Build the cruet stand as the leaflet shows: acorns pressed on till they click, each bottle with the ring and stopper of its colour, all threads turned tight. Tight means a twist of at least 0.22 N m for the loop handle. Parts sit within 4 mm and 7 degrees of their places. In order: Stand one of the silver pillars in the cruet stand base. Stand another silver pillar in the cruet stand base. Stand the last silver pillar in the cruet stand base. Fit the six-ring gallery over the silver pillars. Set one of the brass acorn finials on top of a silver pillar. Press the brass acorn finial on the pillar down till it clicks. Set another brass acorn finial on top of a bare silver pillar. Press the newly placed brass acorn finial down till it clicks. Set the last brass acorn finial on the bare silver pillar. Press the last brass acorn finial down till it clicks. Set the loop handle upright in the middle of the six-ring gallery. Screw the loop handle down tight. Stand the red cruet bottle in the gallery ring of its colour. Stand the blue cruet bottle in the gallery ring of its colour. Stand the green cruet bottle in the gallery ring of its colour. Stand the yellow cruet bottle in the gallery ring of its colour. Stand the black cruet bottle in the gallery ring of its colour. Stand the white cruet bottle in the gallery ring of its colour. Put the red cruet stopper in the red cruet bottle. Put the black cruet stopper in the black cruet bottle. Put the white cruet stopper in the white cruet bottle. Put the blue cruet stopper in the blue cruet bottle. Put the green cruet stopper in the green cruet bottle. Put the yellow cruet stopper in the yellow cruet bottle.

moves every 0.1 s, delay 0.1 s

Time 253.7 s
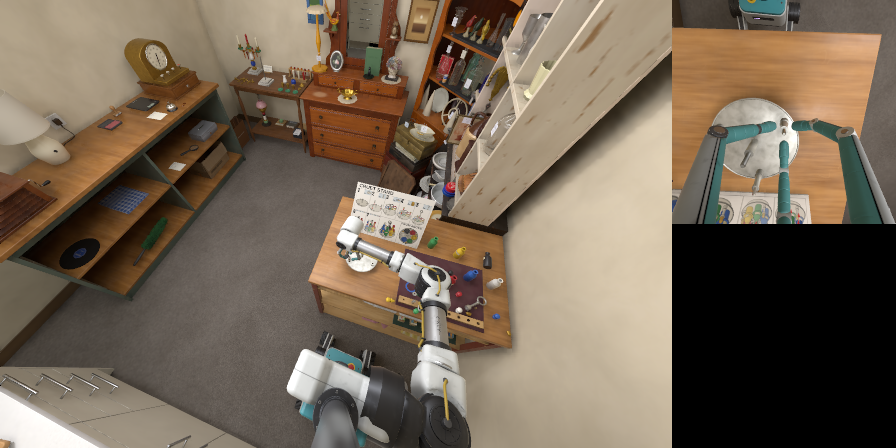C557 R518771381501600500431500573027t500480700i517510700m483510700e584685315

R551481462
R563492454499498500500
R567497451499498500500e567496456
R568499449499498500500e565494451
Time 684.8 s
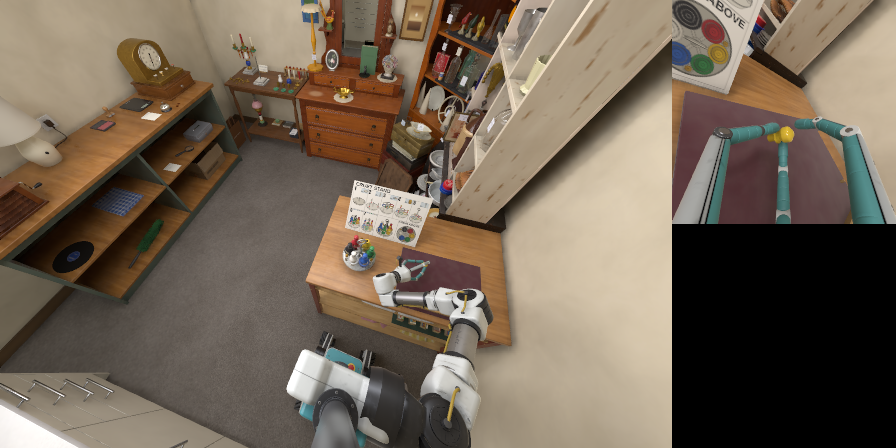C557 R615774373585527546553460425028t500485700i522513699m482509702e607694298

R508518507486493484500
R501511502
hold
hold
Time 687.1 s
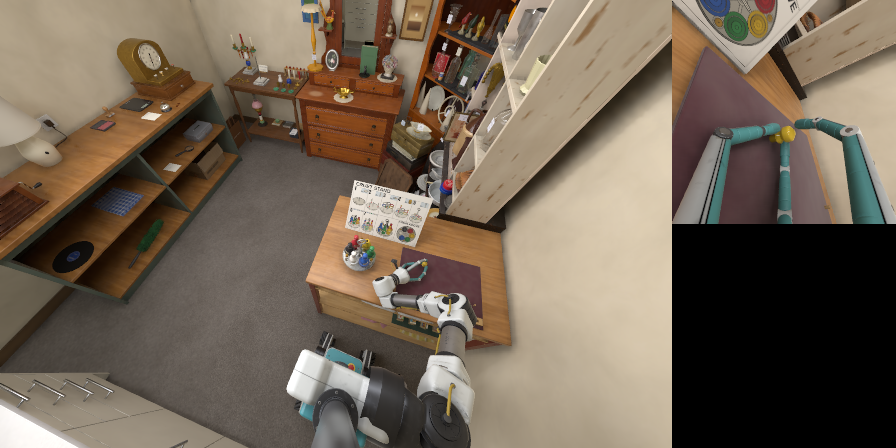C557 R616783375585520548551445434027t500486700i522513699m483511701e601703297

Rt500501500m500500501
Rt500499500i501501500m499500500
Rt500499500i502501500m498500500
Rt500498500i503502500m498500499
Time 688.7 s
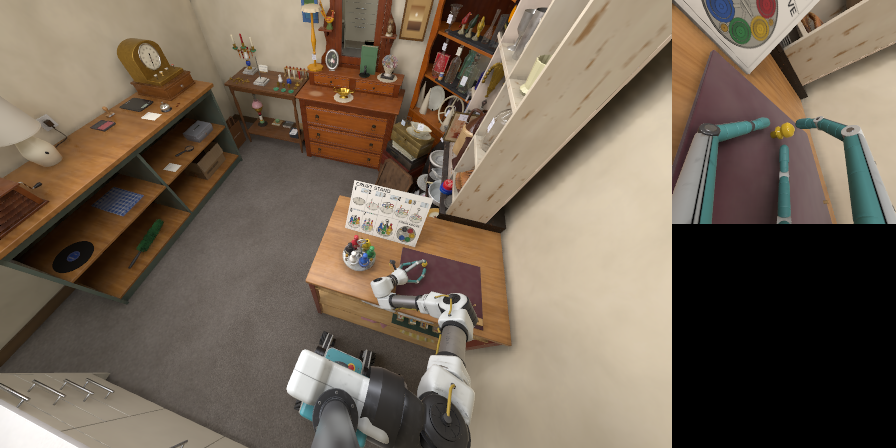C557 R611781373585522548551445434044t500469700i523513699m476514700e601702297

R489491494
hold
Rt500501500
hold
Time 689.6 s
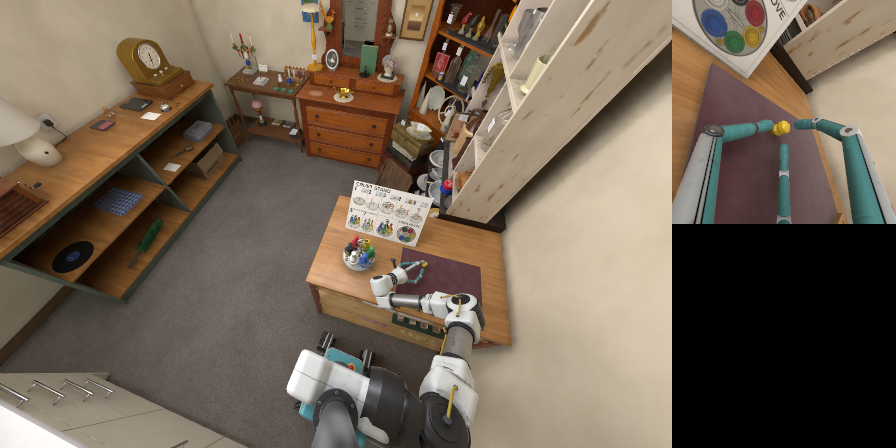C557 R610777372579544543559465427033t500477699i520511699m480512699e610696294

R509481505507516542500t500499501i502501501m499500501
R509483506505518541500
R510483507503521540500
R511484507501522539500
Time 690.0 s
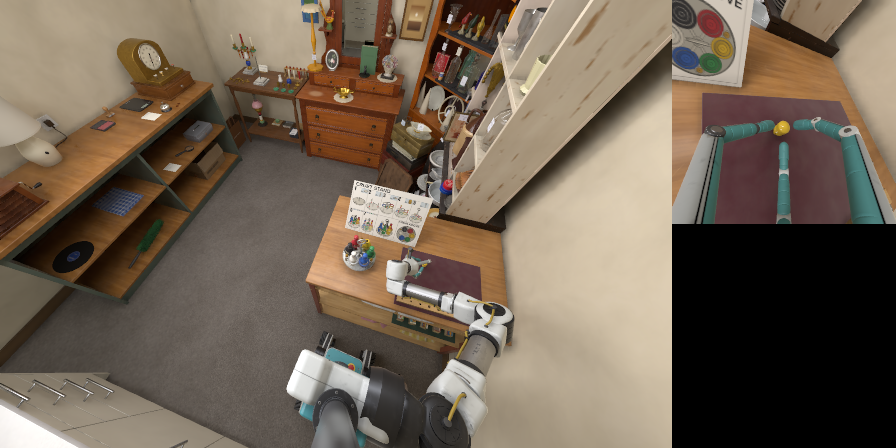C557 R612774373562571533553493416034t500477700i521512699m480511699e622688285

R512485507499525538500
R513487507497526537500
R513488508495528536500
R514490508493529534500
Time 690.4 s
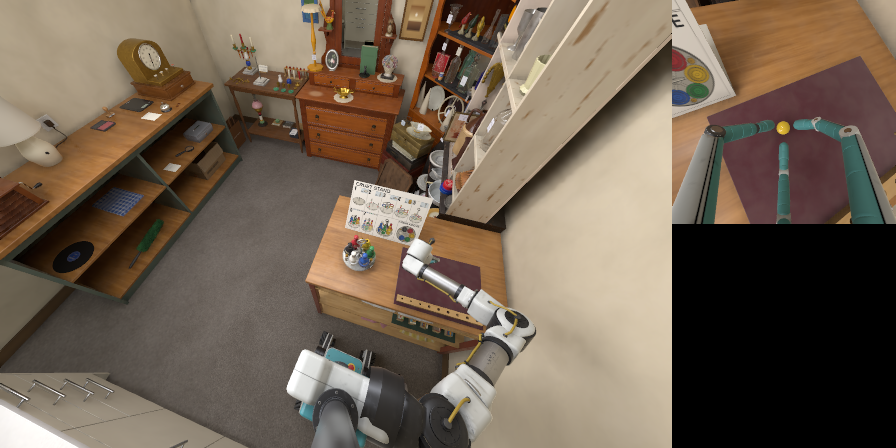C557 R615772374533593517525509404034t500477700i521512699m480511700e627683281

R513495508491529532500
R511501507490526528500
R506507504492518520500
R502510502
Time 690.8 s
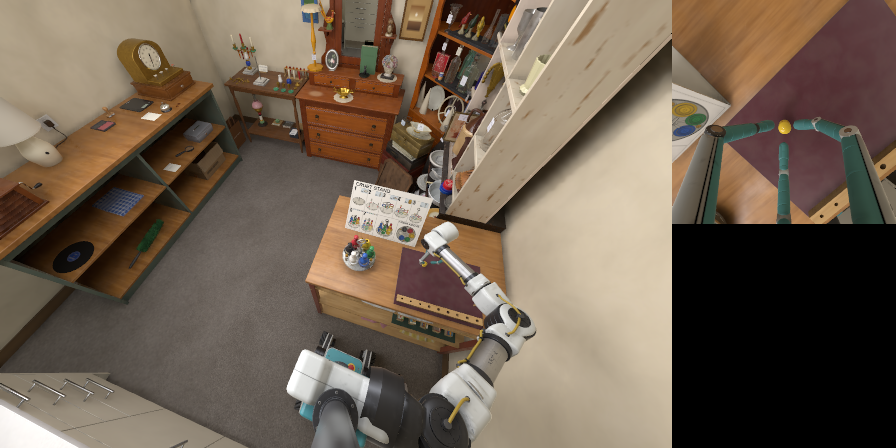C557 R617773376501600500491500400034t500477700i521512699m480511700e624682284

R499508499
hold
hold
hold
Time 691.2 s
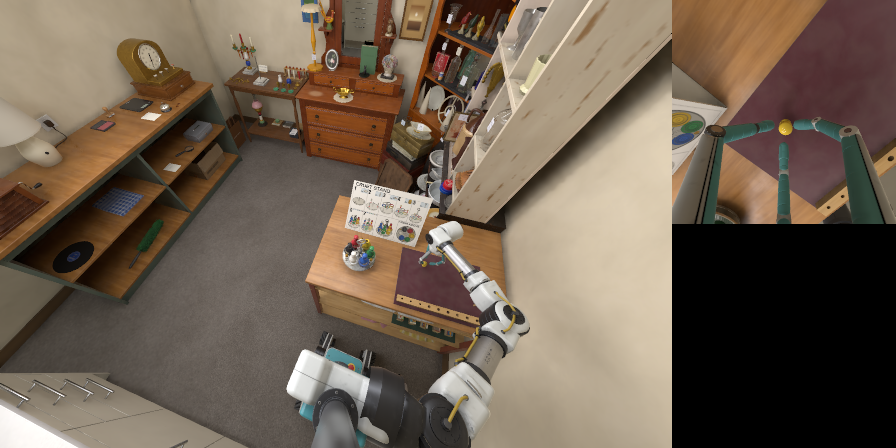C557 R617774376500600500490500400034t500477700i521512699m480511700e623683286

hold
R499499499500514500500
R499500498500529500500
R498500498500543500500e499503499
R498501497500550499500
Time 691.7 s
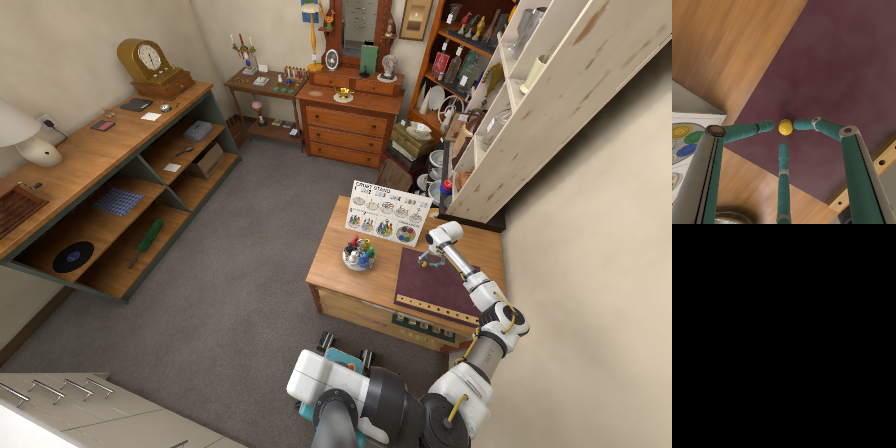C557 R617775375500600500459499409034t500477700i521512699m480511700e623684285

R498500498500553499500
R498500497500554499500
R498500498500551500500
R498501497500546500500
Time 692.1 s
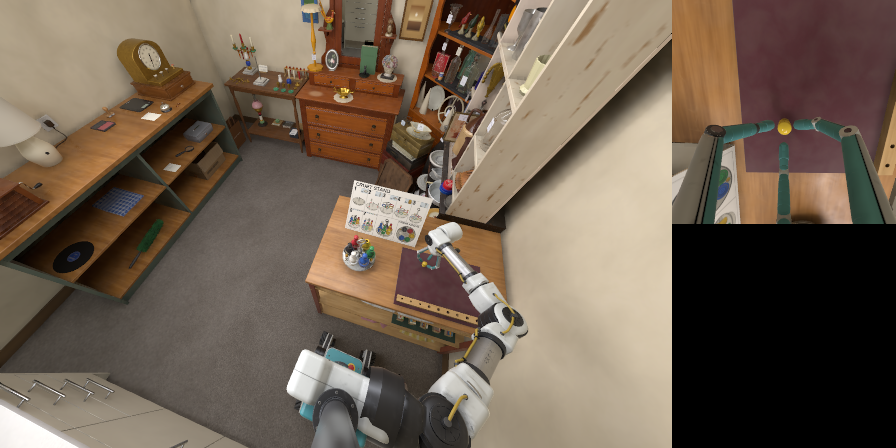C557 R617776375500600499415500448034t500477700i521512699m480511700e623686284

R499509498500531500500e497507500
R499516499e496506501
R499521500
R499520500500501500500
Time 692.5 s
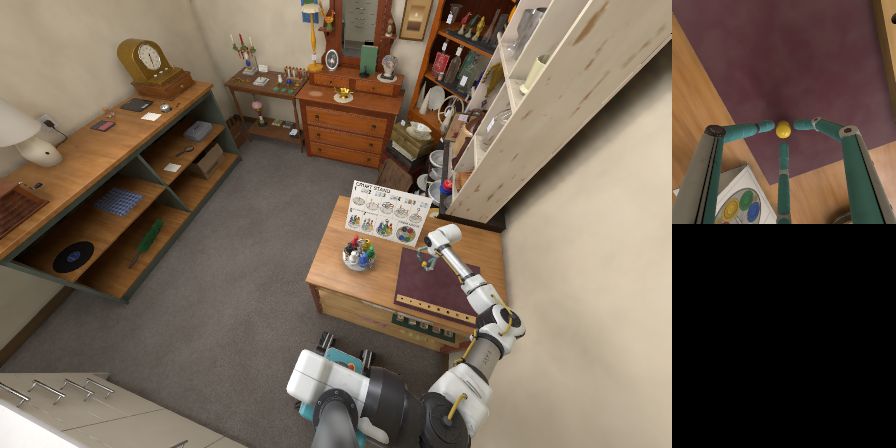C557 R617780375500600499406500467034t500477700i521512699m480511700e622688285

R499513500
R498506499
hold
hold
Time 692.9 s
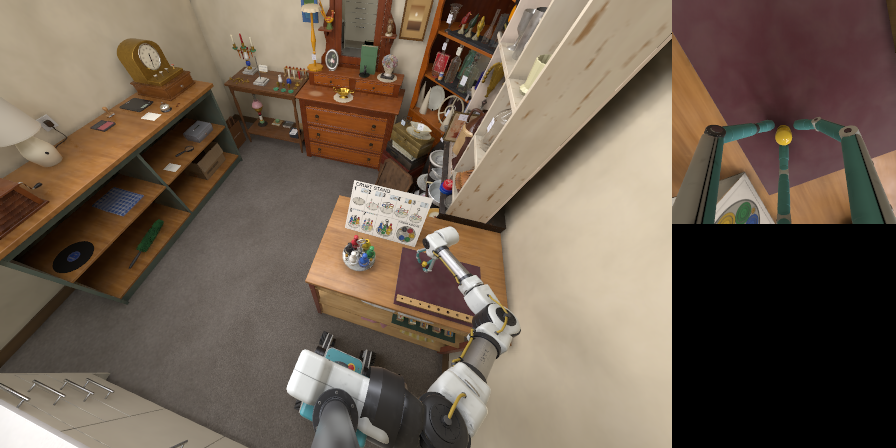C557 R617784375500600499406500467034t500477700i521512699m480511700e621690285

hold
Rt500503500i498499500m503499500
Rt500505500i496498500m504498500
Rt500505500i496498500m504498500
Rt500505500i496498500m504497500
Rt500505500i496498500m504497500
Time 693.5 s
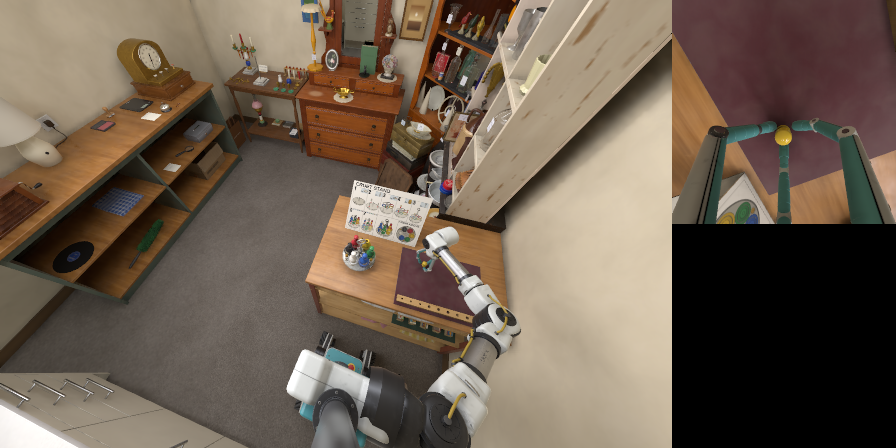C557 R617784375500600499406500467025t500482700i517510699m484509699e621690285

Rt500505500i496498500m504498500
Rt500500499i496498500m501500500
Rt500506498i494496498m507496497
R499499499t500515495i483490493m519489492
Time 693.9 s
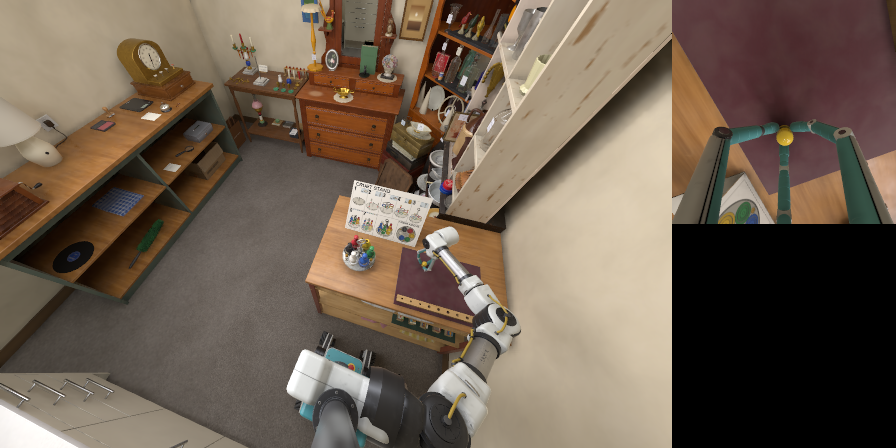C557 R617784375500600499406500467020t500484700i514508700m485509700e621690285

Rt500519493i479488490m523486490
R498497499i479488490
R495489501500502499500t500516494
R489479505500504499500i479488491m523486490
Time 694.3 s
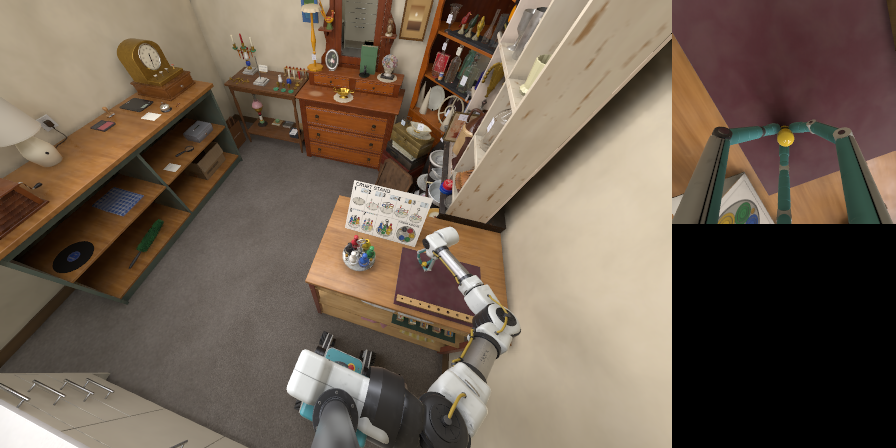C557 R617784375500600499406500467017t500487698i513508699m486508699e621689285

R472470515500510499500
R454465524500516500500
R439464532500522500500
R432465536500526500500e467491538
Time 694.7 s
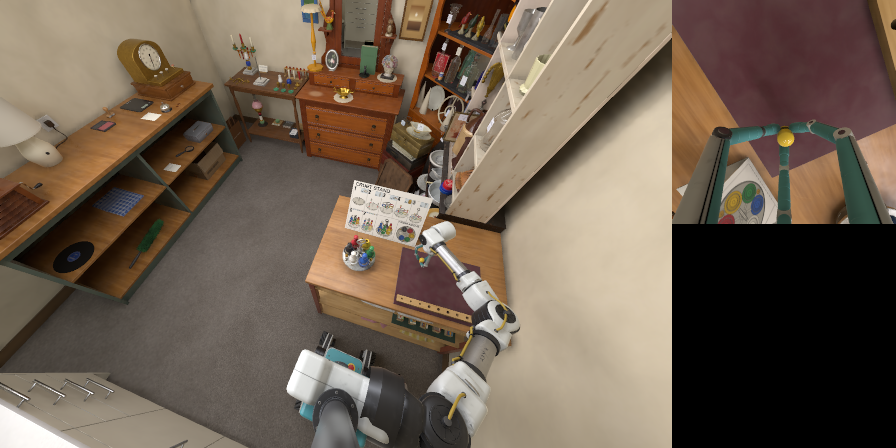C557 R604773381500600500402500482017t500487698i513508699m486508699e616687291

R429467537500528500500e461490541
R428467538500530500500
R427467537500531499500
R427467535501532499500
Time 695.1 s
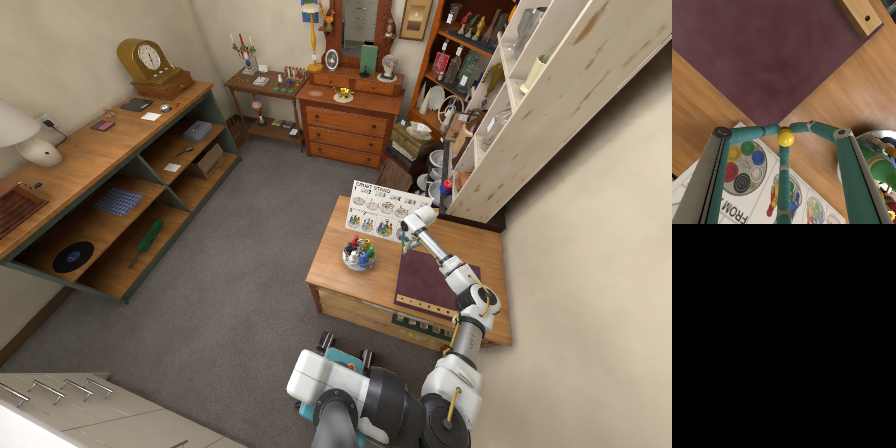C557 R584764392500600499401500511017t500487698i513508699m486508699e603683305

R426468530501531499500
R425469524501530500500
R427471511501527500500e460489522
R431475497500524500500t500515495i478489491
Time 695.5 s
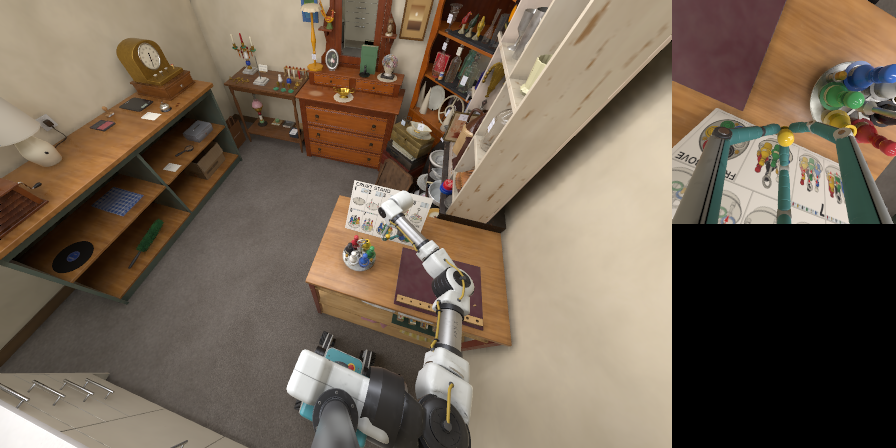C557 R557752402501600500412501548017t500487698i513508699m486508699e586680315

R442484486500519500500
R453493483500515500500
R471505487
R484511493500505500500
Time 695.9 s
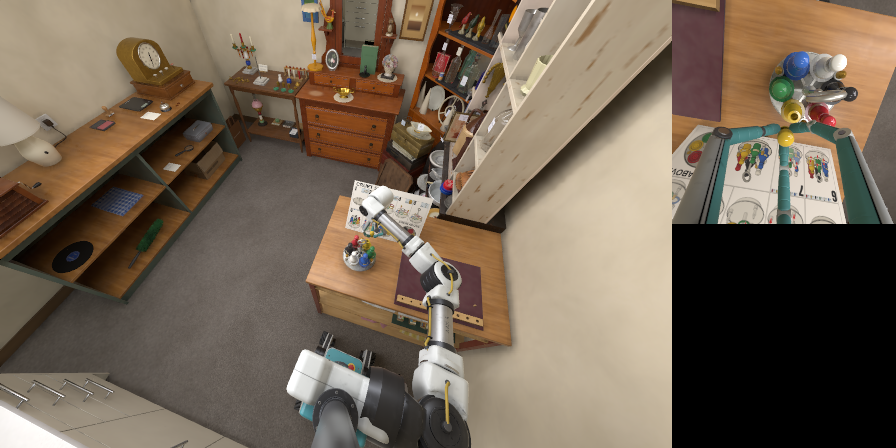C557 R542749399501600500423501563017t500487698i513508699m486508699e583681316

R494511497
hold
hold
hold
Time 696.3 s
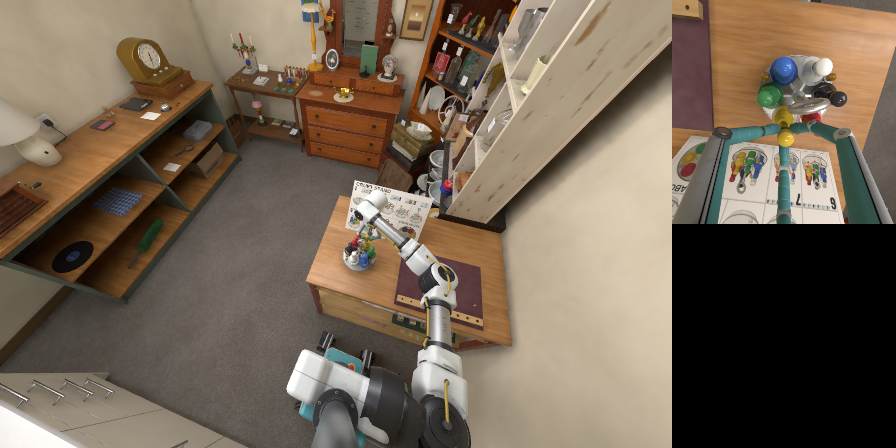C557 R540752398501600500424501565017t500487698i513508699m486508699e582683316

hold
R500501498500500502500
R501504497499500503500
R502505497499500504500m524487490
R501506497498500503500
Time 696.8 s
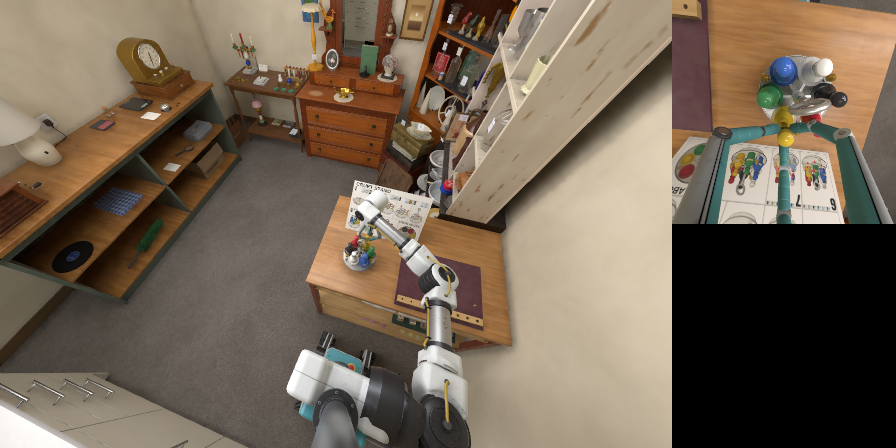C557 R540753397499600499424500565017t500487698i513508699m486508699e583684316

R500507498499500502500
R499508498
R499506499
hold
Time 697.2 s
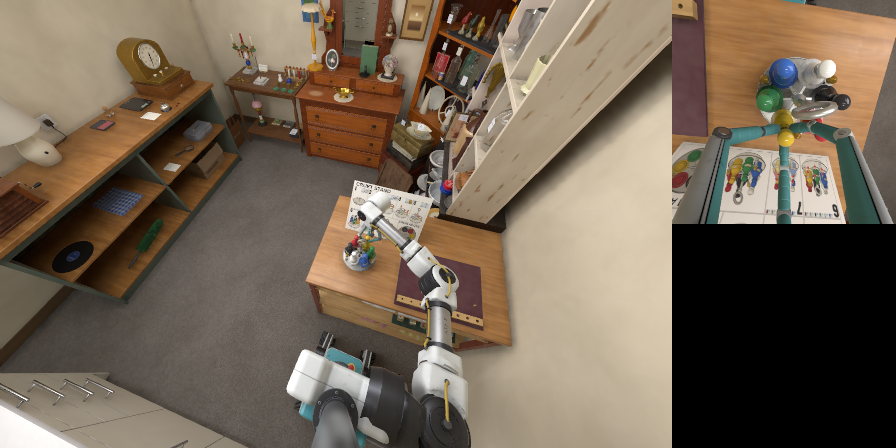C557 R540756397496600498424498565017t500487698i513508699m486508699e583685315

Ri477487490m526486489
Rt500517494i474486488m529485487
Rt500520493i471484486m532483485
Rt500521492i469484485m533482484
R499504499t500527489i462480480m540478479
R499510499t500528488i461479478m541477477
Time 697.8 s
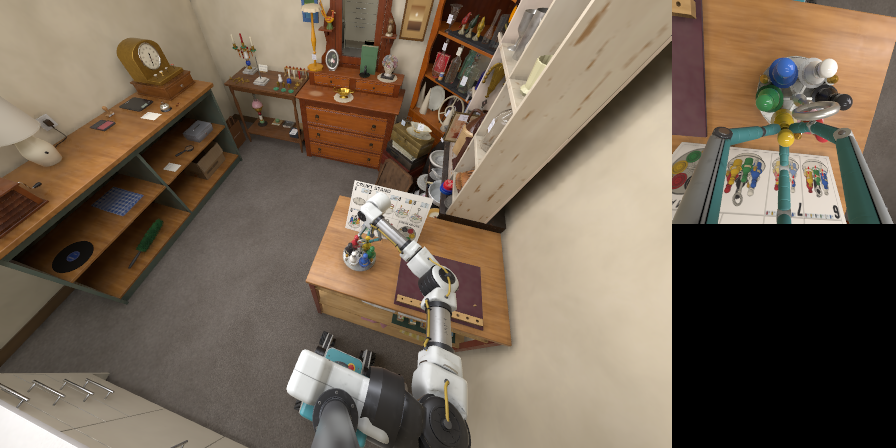C557 R540756397496600498424498565016t500488698i513508699m487508699e583685315

R499515499i460478478m542477476
R499519499
R499519499i461479479m541478477
R499521498t500530487i463478480m540477478
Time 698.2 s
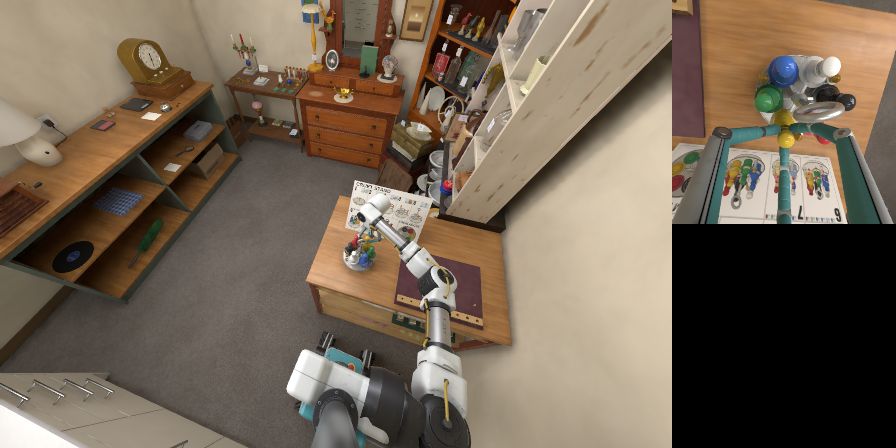C556 R541759399496600499424498565015t500488698i513507698m487508698e582686316

R499520498
R499518498
hold
hold
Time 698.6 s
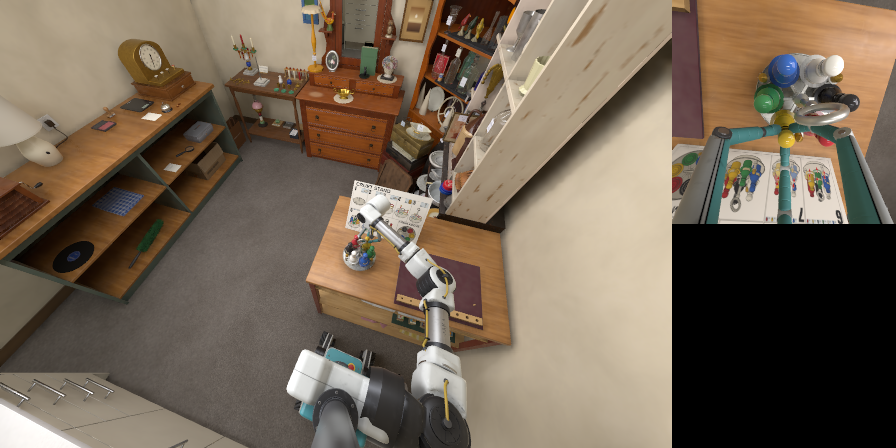C556 R541759400496600499424498565015t500489697i513507698m487509698e582687317

Rt500515495i480489492m521487492
Rt500500501i499500500m500500501
Rt500499500i500501500m499500500
Rt500499500i500501501m499501500
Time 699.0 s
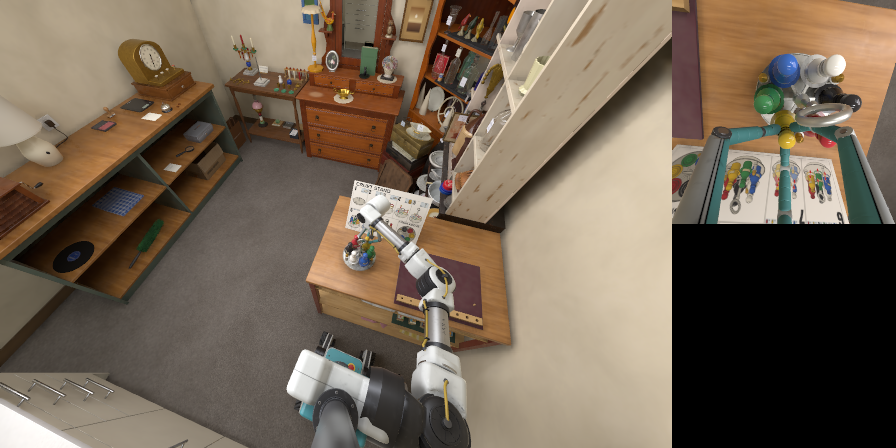C556 R540763398496600498424498565018t500488698i515508698m485510699e581688316

Rt500498499i501501500m499500499
Rt500498500i501501500m499501500
Rt500492501i505503500m495502500
Rt500492502i505503501m495502501
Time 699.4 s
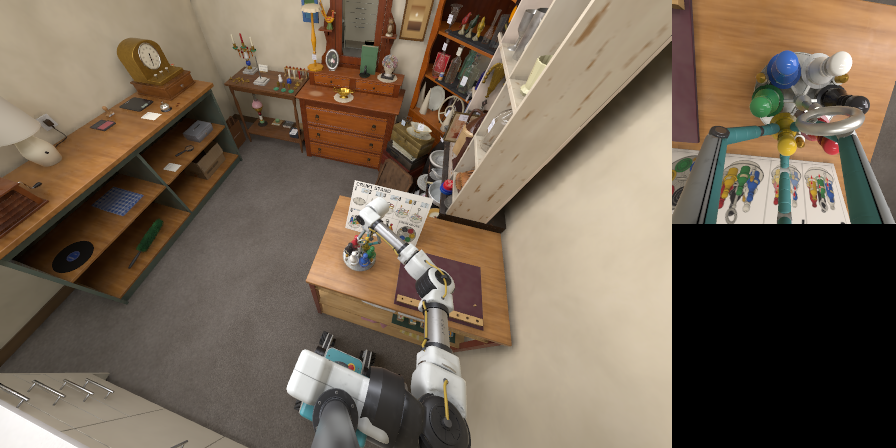C557 R540764397496600498424499565025t500483698i517509698m483511699e582689315

hold
Rt500497501
Ri500501500
hold
R499492499
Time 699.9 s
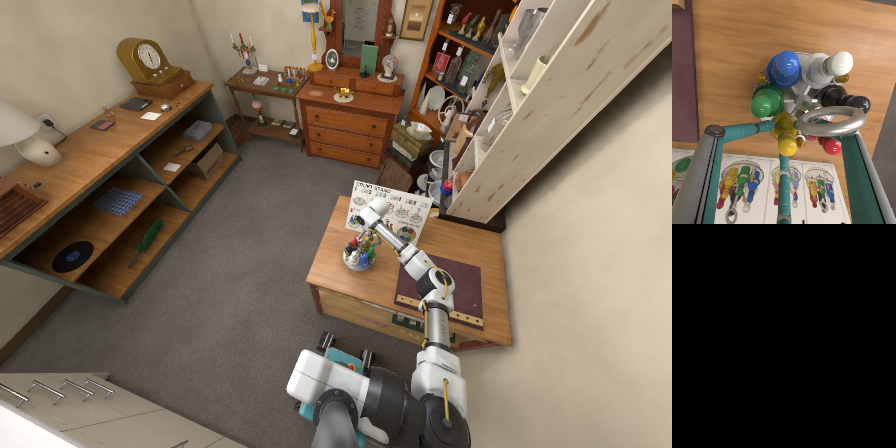C557 R540764397496600498424499565034t500477699i520512699m479512700e582689314

R499479499
R499471500500500499500e503484504
R498470499501500497500
R498478499501500496500
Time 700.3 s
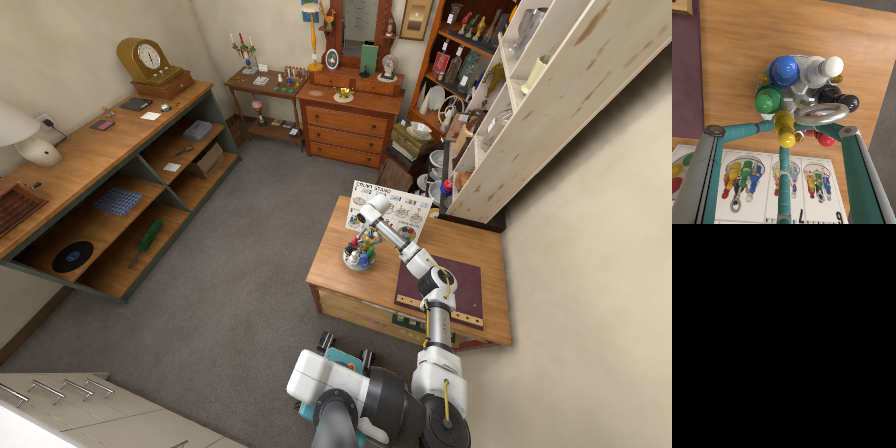C557 R540756397498600499424499565035t500477699i520512699m479512700e583685315

hold
hold
hold
hold
R498483499500497500500t500505500i496498500m504497500
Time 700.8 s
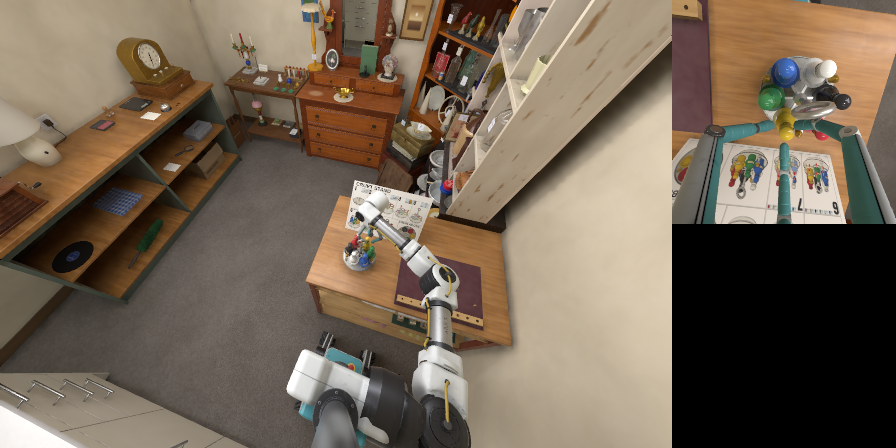C557 R540754397500600499424501565034t500477699i520512699m479512700e583683316

R498464499500493500500
R498440499500488499500t500505500i496498500m504497500
R497427497500484499500t500505500i496498500m504497500
R495424495500482499500t500505500i496498500m504498500
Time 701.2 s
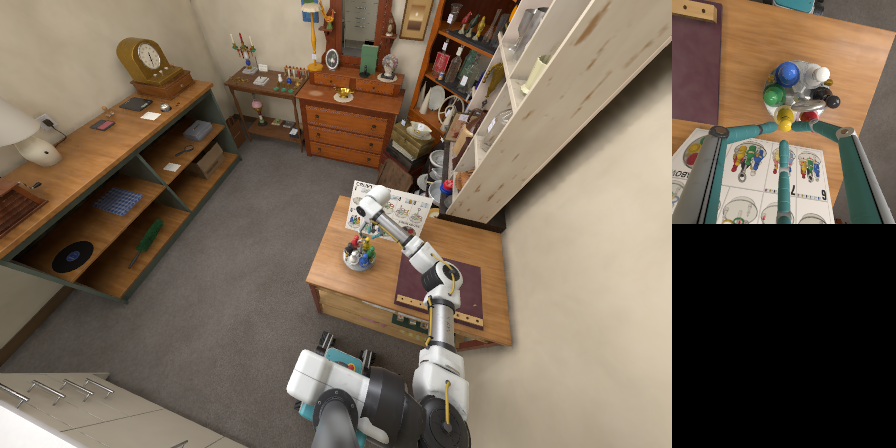C557 R540735397501600499416501554020t500484699i515509699m485508700e584676317

R493430493499482500500t500505500i496497500m505498500e502456505
R486449485499484500500t500505500i496497500m505498500e506459502
R479468477499486500500t500505500i496497500m504497500e508471499
R468488466500485500500t500505500i496498500m504497500e511479497
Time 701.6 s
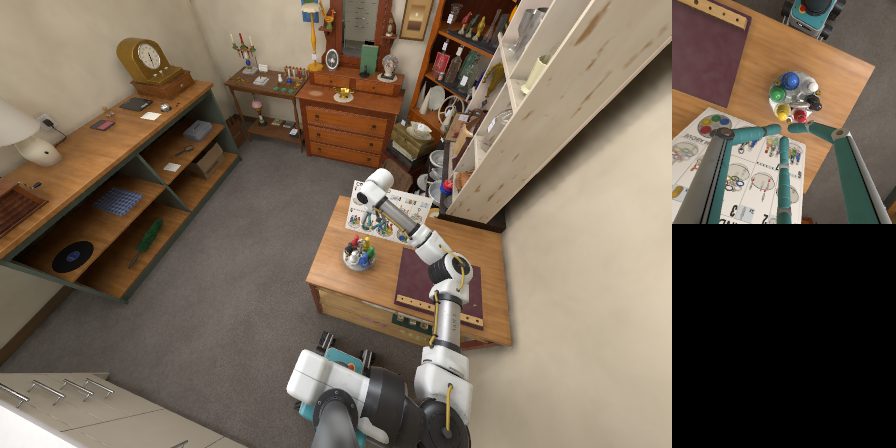C557 R537719393501600499408501540009t500490699i510506699m490506700e586663318

R463502461500484500500t500505500i496498500m504497500e510492496
R465518462499484500500t500505500i496498500m505498500e508503496
R470533467499484500500t500504500i496498500m505498500e503517498
R477551476499484500500i496497500m504497500e502527497
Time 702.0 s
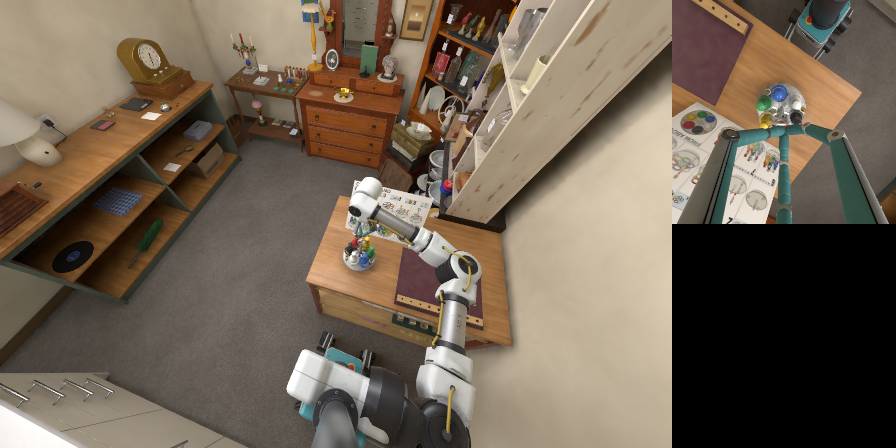C557 R526723381501600499403501522000t500495700i506504700m494504700e589662317

R483564483500483500500i498498499m503498499
R489566489500485501500t500506497i494496497m507495496
R494559493500487501500
R497544496t500506498m507495497
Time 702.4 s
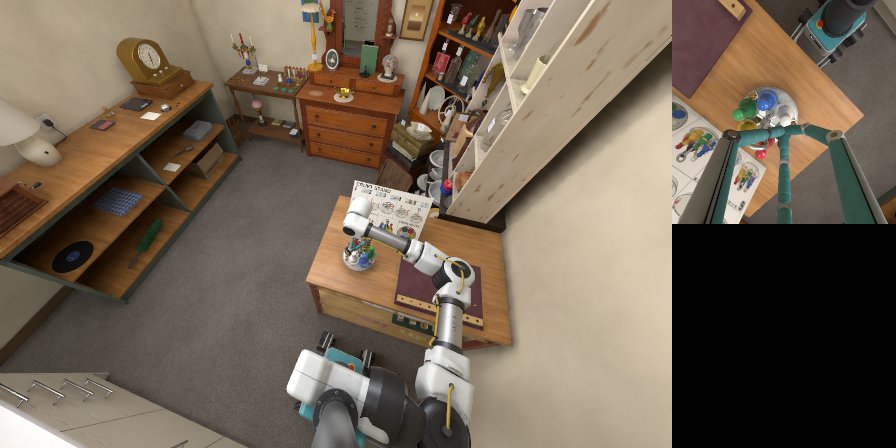C557 R522744377501600499400501505000t500496699i505503699m495503700e589673315

R498530498500496500500
R498515499
Rt500506498
Rt500509497i490495497m510494497
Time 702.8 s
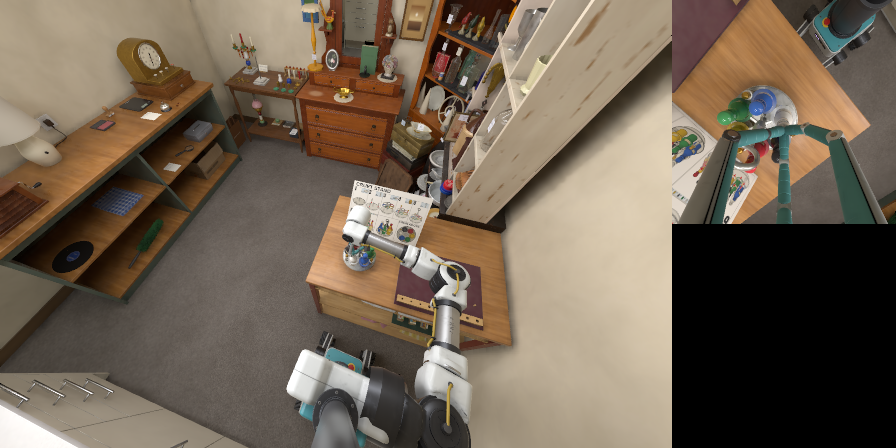C557 R521751377501600500400501501000t500495700i505503699m496503699e589677315

R500505499
Ri491495496
hold
R500508499
R500513499
R499517499
